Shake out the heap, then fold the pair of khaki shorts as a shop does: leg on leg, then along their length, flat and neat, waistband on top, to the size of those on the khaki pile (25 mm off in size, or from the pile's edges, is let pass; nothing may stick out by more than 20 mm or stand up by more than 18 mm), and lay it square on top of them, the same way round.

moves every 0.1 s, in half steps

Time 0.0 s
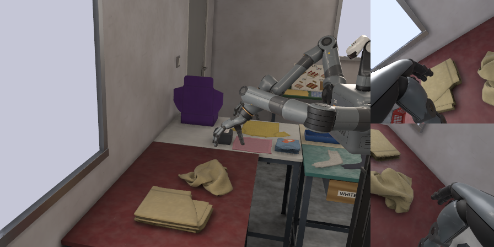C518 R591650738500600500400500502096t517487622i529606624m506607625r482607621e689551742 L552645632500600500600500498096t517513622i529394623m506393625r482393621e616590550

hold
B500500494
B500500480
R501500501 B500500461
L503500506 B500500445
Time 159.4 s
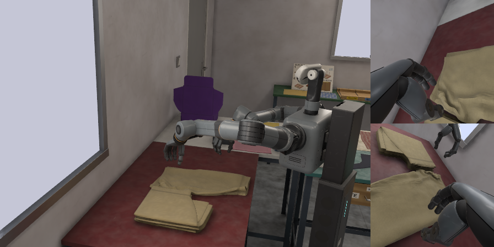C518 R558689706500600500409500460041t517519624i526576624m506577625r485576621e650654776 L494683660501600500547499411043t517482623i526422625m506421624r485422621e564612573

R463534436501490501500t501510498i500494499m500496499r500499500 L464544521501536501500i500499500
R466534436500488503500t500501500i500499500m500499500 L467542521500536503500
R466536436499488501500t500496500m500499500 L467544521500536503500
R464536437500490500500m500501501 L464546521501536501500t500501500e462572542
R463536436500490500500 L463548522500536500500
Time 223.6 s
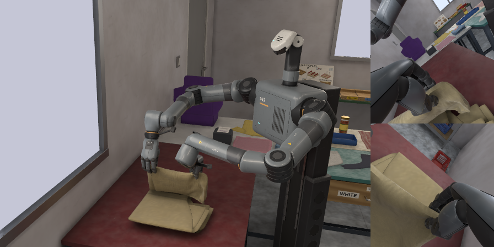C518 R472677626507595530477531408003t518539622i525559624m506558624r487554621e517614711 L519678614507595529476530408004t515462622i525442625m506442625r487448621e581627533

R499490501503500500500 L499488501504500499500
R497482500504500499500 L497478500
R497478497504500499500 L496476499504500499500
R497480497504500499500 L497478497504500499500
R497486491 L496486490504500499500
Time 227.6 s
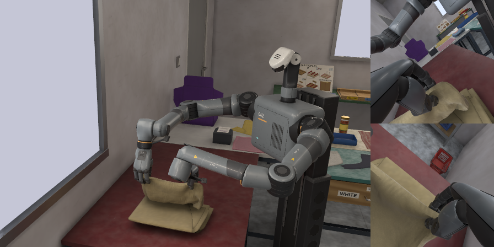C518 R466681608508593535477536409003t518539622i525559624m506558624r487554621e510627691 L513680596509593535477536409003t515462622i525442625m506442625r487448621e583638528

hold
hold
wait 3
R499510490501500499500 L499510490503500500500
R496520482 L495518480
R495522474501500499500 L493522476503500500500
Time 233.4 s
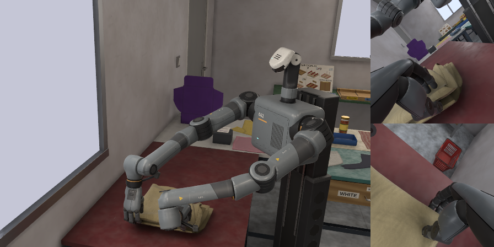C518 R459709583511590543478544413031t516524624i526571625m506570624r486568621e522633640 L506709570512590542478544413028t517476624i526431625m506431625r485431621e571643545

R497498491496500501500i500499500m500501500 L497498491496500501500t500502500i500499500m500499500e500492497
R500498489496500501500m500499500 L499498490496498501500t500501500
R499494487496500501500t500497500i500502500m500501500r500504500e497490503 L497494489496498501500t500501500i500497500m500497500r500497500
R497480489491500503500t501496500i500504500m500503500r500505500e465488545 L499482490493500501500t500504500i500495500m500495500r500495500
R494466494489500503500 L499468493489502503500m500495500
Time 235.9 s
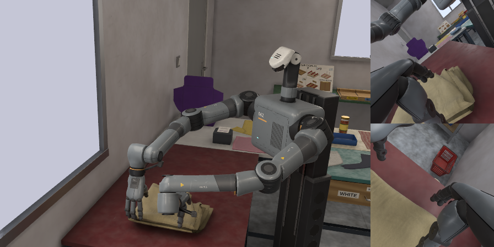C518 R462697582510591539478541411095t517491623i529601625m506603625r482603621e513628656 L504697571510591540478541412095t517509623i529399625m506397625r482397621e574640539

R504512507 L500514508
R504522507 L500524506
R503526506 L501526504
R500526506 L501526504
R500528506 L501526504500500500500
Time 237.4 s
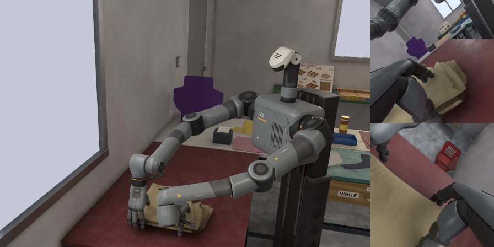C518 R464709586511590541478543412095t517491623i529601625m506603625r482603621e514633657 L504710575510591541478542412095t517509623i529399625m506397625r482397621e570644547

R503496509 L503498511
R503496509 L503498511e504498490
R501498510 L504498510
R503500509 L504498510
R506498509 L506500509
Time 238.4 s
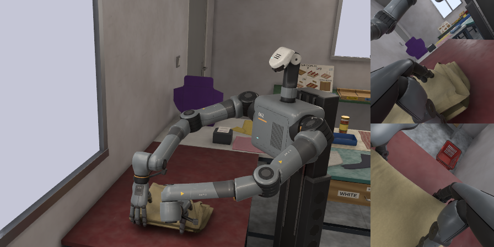C518 R466709590510591541478543412096t517491623i529604624m506604625r482603621e511633665 L506709580510591541478542412096t517511622i529399625m506397625r482397621e575646542

R504498510 L508500511t501496501
R505498511 L505500511
R505500511m500499500 L505500511
R504500510 L505500511t500496501
R504498510 L507498510
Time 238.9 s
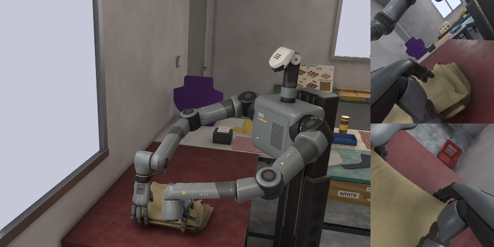C518 R467709593510590541478543412096t517491623i529604624m506604624r482603621e511633668 L508709582510591541478542412095t517510623i529399625m506397625r482397621e577647540

R506498509i500498501m500498500 L507498510
R506500509 L505500511
R506500509 L505500511
R506500509 L506500509
Lt501498500
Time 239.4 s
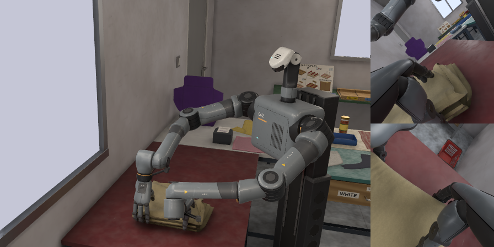C518 R468709595510590541478543412095t517491623i529602625m506603624r482603621e510633672 L509709585510591541478542412094t517508623i529399625m506397625r482397621e578648539

L501498501
hold
Lt501498500
R500498503 Lt501497501
Ri500501500
Rm500500501
Lt501497500
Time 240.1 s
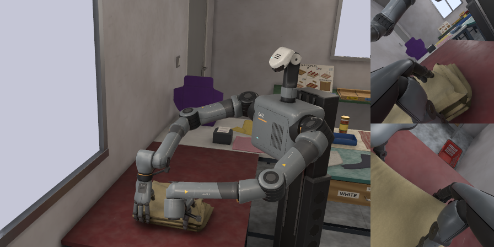C518 R468709595510590542478543412096t517491623i529603625m506603625r482603621e510632672 L509709585510591541478542412092t517507623i529399625m506397625r482397621e578648539

hold
Lt500498500
Rm500499500 L500498503
hold
Rm500499499
L501500501
hold
R500494494 L500494494
R497486486 L497484486
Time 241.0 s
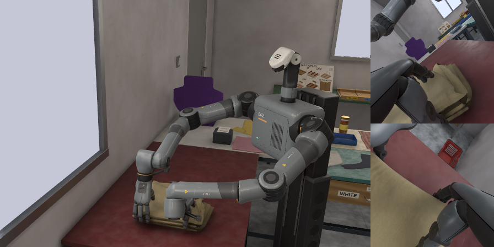C518 R468708595510590542478543412096t517491623i529603625m506603624r482603621e510632671 L509709585510591541478542412092t518506623i529399625m506397625r482397621e578648538

R496482479497500500500 L496480482500500497500
R498482477m500501500 L495480480t499503501
R497470486 L495468486500500500500t499504500
R499452493 L497454491e505478479
R499442496 L502444493
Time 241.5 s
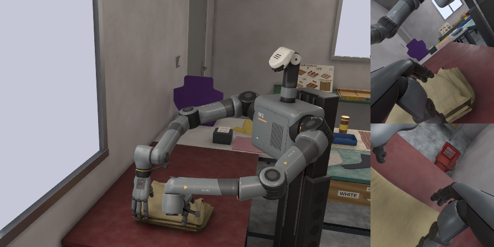C518 R467702590510591541478542412096t517491623i529603625m506603624r482603621e510629669 L508702581511590541478543412094t517509623i529399625m506397625r482397621e578644536

R500442497t500503500i500498500m500497500r500498500 L500442492t500496501i500500499m500501500r500501500
R504452521496502501500t500508500i499492500m500492500r501493500e492476544 L497454491494490500500t500491501i499506500m500507500r501506500
R508466554489502503500t500513500i499488500m500487500r501488500e490478588 L497468491487480498500t500487501i499510500m500512500r501511500
R511470575484504504500t500512500i499489500m500487500r501488500 L499474493485474495500t500489500i499508499m500512500r501511500
R514470578484504504500t500513500i499489500m500488500r501488500 L499474496485474495500t500492499i499507499m500512500r501511500
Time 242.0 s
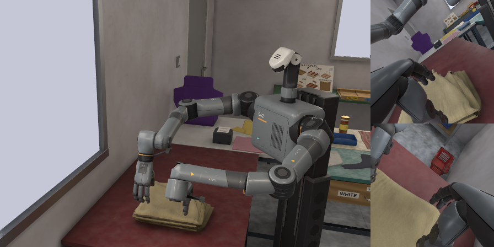C518 R468689599509594534475535410071t517503623i528591625m506591624r483591621e508623685 L507689578507594535490535407072t517497624i528409625m506408625r483407621e584639527

R514470575484502504500t500507500i499489500m500489500r501489500 L499474493484474498500t500492499i499509499m500512500r501511500
R513474574484502504500t500506500i500496500m500495500r500495500 L496476490484472498500t500496500i499510500m500505500r501509500
R511474572486504505500t500504500i500496500m500496500r500496500 L496476490484472498500t500495500i500504500m500505500r500505500e525470474
R511472572487504504500t500506500m500499500 L497476491484474498500t500499500m500501500r500503500e522466476
R513472574486502503500t499500500i500499500r500499500 L496476493484474498500t500491499i500503499m500503499
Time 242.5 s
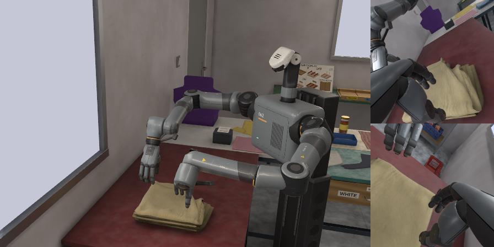C518 R472681619505598519471520406051t517513623i527581625m506581624r484581621e516618712 L506683575502598521515520403054t517489624i527418625m506419625r484419621e591631520

R513474574484502504500t500503500i500498500m500499500r500499500 L496476493484474498500t500498500i500502500m500501500
R511474575484504504500t500499500i500499500 L496474490484474498500t500495500i500504500m500502500
R511474572486504503500 L496474490484474498500t500502500i500500501m500500501
R511474572486502503500 L496478493484474498500i500499500
R513474571484502504500 L496478493484474498500m500499500
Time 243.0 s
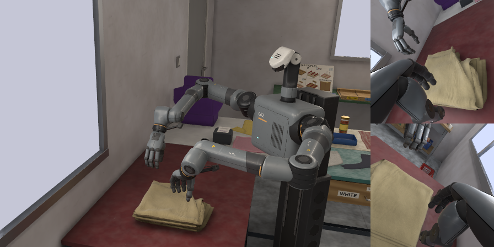C518 R475674639501600504468504405050t517514623i527580625m506580624r484580621e531607732 L504676572500600506540505408049t517486623i526421625m506420625r484420621e595623516

R509482547 L497484494489482500500
R504494518497502500500
hold
R497502497
hold
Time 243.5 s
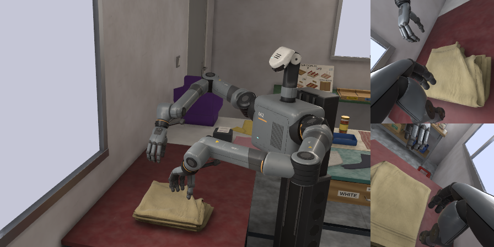C518 R476672645500600499467499406050t517514623i527580625m506580624r484580621e537602736 L504674571500600501547501412050t517487623i527420625m506420625r484420621e596620515

hold
hold
R501500501
hold
hold
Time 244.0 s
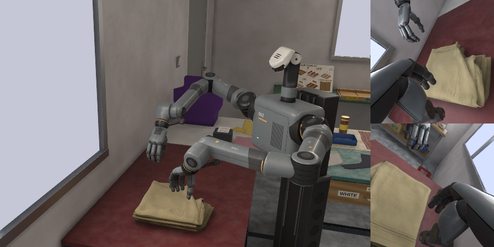C518 R476672645500600499467499406050t517514623i527580625m506580624r484580621e537602736 L504674571500600501547501412050t517487623i527420625m506420625r484420621e596620515

hold
R524510499t500502500i500498500m500499500r500498500 L515510527499508499500t500498500i500502500m500502500r500502500
R545520498t500507500i499493500m500493500r501493500 L529520553499516499500t500492500i499507500m500508500r501507500e494502503
R552524500t500512500i499488500m500488500r501488500 L534522561499520499500t500488500i499512500m500512500r501512500
R554526498t500502500i500498500m500499500r501494500 L534520561500520500500t500497500i500502500m500501500r500505500
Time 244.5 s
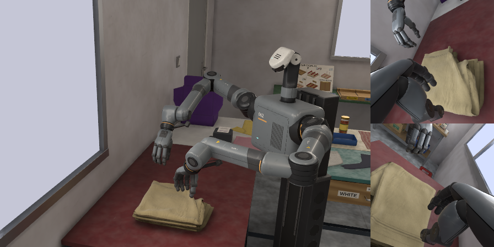C518 R484675645500600499467500406037t517520624i526573625m506574624r485574621e540600738 L509677580501600500538500407037t517480623i526426625m506427625r485427621e594621516

R552526497500498500500t501512498i499493498m500498499r500495500 L534522561500520500500t501488498i500506499m500503499r500505500
R552526497t500502500i500497500m500496500r500497500 L533524560500520500500t500499500i500504500m500504500
R551526498t500503500m500496500 L533524560500520500500t500498500m500505500
R550528497503500500500t499501501i500497501m500496501r500496500 L531524559500518500500t500500501i500501500m500501500r500504500
R545538498t500503501i500495500m500496501r500495500 L530534557500520500500t501488498i500506499m500503499r500505500
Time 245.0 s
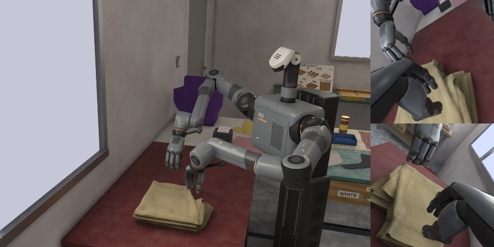C518 R498682644500600500467500405027t517525623i525567625m506569624r486567621e544598740 L518684597500600499520499402027t517475623i525432625m506431625r486432621e591626519

R541552497500500500500t500504500m500495500 L527546551500522500500t500498500i500505500m500505500e477520519
R538558496t500503499i500496499m500498499 L526552550500522500500t499498500
R537552498t501509498i500494499m500497499 L522548546500520500500i500499500m500499500
R523532498t500501500i500499500m500498500 L515528527500514500500t501488497i500506498m500502499
Rt500501500i500499500m500499500 L506508509t500501501i500501500m500502500
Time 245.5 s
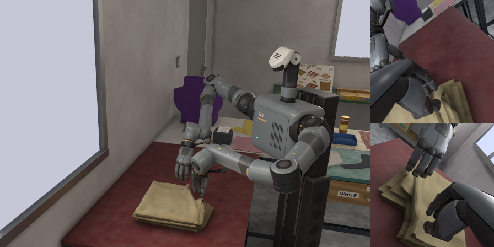C518 R508695643500600500467500405013t518533623i525560624m506564624r486563621e542605741 L524695609500600499501499400015t517468623i525437624m506435624r486436621e585632524

R500500500t500505499i500498499m500498500 Lt500498500i500502500m500502500
Rt499499500i500502500m500499500 L501500499t501493498i500505499m500504499
Lt500502501i500498501m500500501
Rm500501500
R499500501t500498501 Lt499507502m500499501
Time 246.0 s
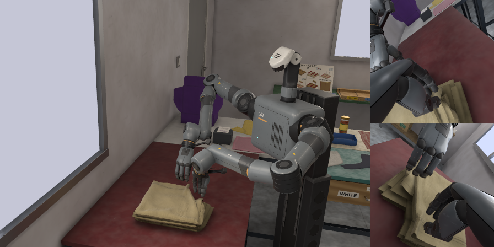C518 R508695643500600500467500405015t517532623i525562624m506563624r486563621e542605741 L525695609500600499501499400012t517466623i525438625m506437625r486436621e585632524

R497500500
hold
hold
hold
hold
Re497492497
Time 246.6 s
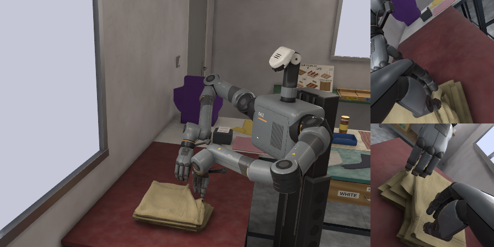C518 R508695643500600500467500405016t517531624i525563624m506563624r486563621e542605741 L525695609500600499501499400016t517469624i525437625m506437625r486436621e585632524

hold
Rt500496500i500504500m500503500r500504500 L497500497500498500500t500502500i500498500m500498500r500498500
R509500497500500503500t500493500i501507500m500507500r499507500e499490499 L486498491500490500500t500508500i501492500m500492500r499493500
R516500493500500506500e496488496 L476498487501484499500t500513500i501487500m500487500r499491500
R514500489e492488494 L475498485501482499500t500517500i502484500m500486500r499485500
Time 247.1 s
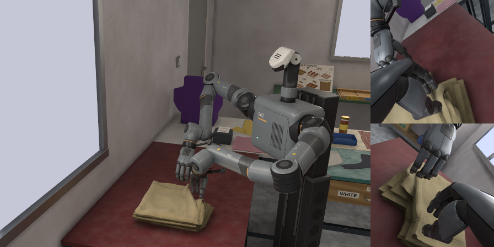C518 R509695642497600500468499405027t517525624i525568624m506569624r485569621e541603740 L522695607501600499508499400030t517476624i526430625m506430625r485430621e586632524

R514502492500500503500e489482488 L476500487500484500500t500518500i502483500m500485500r499487500
R516500493500500506500e489478486 L476500487500484500500t500518500i502483500m500483500r498483500
R519500493500500506500e490480490 L473498484500482500500t500518500i502483500m500481500r498481499
R521500493501500504500e490486490 L471498484500480503500t500515499i502483499m500480499r498480499
R521502493501498504500e490490490 L471498484501480501500t500514497i501487498m500484499r499484499
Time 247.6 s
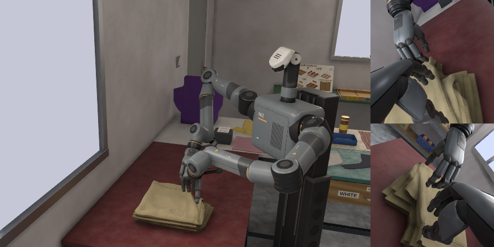C518 R514695640493600501468498405030t517524624i526570624m506570624r485570621e539598736 L514695603500600500525500403086t517504624i528401625m506402625r483403621e586631523

R520502492500498506500e489490488 L469500482500480500500t500509498i501493498r499491500
R519500490500500506500e486488486 L469498482500480500500r500496500
R519500490500500506500e485488484 L471498484500480500500
R519502490500500506500e483490483 L469498482500480500500
R517502486500498506500e479492478 L469500485501480501500
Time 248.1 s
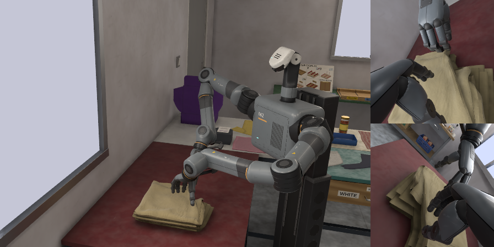C518 R519695638487599501468497405030t517524624i526570624m506570624r485570621e535595733 L506695599501600500543500410096t516513622i529398625m506393624r482394621e585631524

R515502478500498506500e469492468 L473504492501480501500
R510504468501500507500e460500461 L475506497500480500500
R511506462501500507500 L475506500500482500500
R511504462500498508500e464518465 L473504498499482501500
R509504463500498508500e467520465 L475504497499480501500
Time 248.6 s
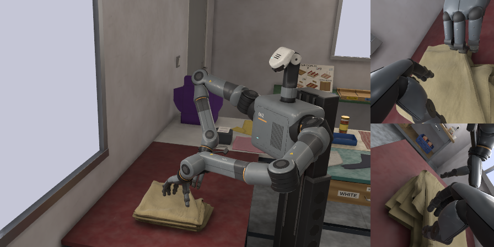C518 R521696629480598501470495405030t517524624i526570624m506570624r485570621e525596723 L498696597501600501559500419096t516513622i529398625m506393624r482393621e583632525

R512504463500498508500e468526467 L475504500500480500500
R512504463500498508500e472532468 L475506500500482500500
R509504463500498508500e474530464 L476506498500482500500
R509504463500498508500e474526459 L476506498500480500500
R508506465501500507500e473516454 L477508500500482503500
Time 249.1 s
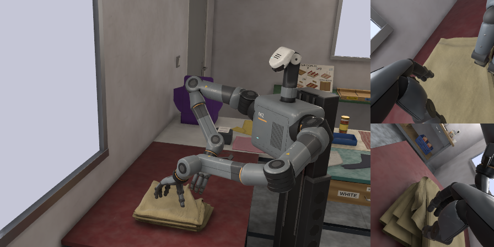C518 R524698619472596501472493404030t517524624i526570624m506570624r485570621e517604713 L491697597501600501573500432096t516513622i529398625m506393624r482393621e581634528

R503510472501500507500 L482510501500486503500
R500512475500500506500 L487512504501490501500
R498514477499500504500 L490514504501490501500
R499516479499500504500 L490516504501488501500
R499514479500500506500 L491514506501490501500
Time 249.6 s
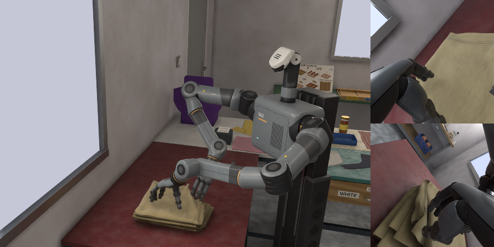C518 R523701612467594501472492404030t517524624i526570624m506570624r485570621e512608703 L487701598499600501580502441096t516513622i529398625m506393624r482393621e580638531

R500512480 L493512504501492501500
R500506489
hold
R500498500499500501500
hold
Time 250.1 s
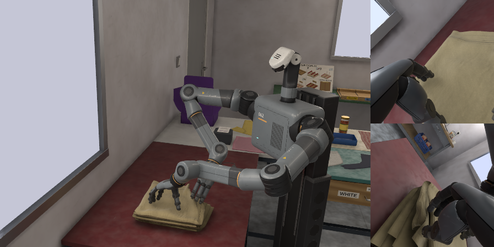C518 R523703609465594501472491404030t517524624i526570624m506570624r485570621e510610699 L486703599498600502582502444096t516513622i529398625m506393624r482393621e580639532

hold
hold
hold
L499500499
R503500500
L500500500
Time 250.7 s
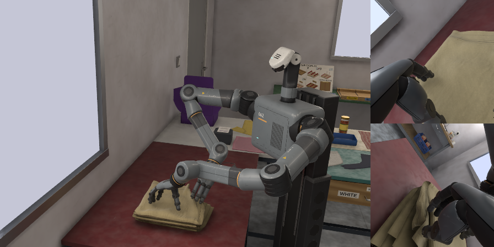C518 R523703609465594501472491404030t517524624i526570624m506570624r485570621e510610699 L486703598498600502582502444096t516513622i529398625m506393624r482393621e580639532

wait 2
R500500500
R500504500
R500514500
R500522500
R500522500
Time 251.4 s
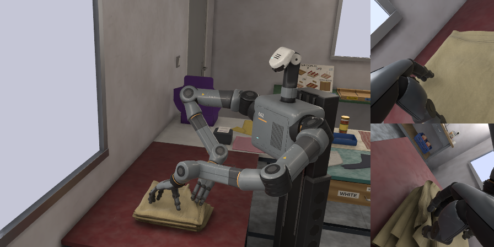C518 R524705609465594501472491404030t517524624i526570624m506570624r485570621e510613699 L486703598498600502582502443096t516513622i529398625m506393624r482393621e580639532

R500520500
R500520500 L500500500
R500516500
R500512500
hold
